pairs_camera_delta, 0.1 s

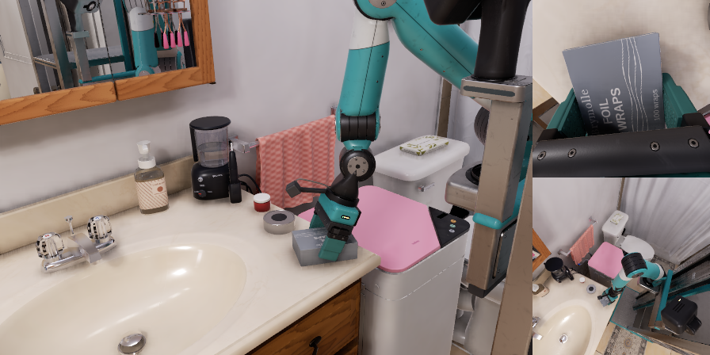R 119 136 931, -32 89 32, -17 -38 91, 79. Camera 679, -5 -92 -40

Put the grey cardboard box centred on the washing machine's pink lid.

position x=-1 y=-22 z=-7 rotation rx=+0.0 ry=+0.0 rz=+0.1 grip=-3
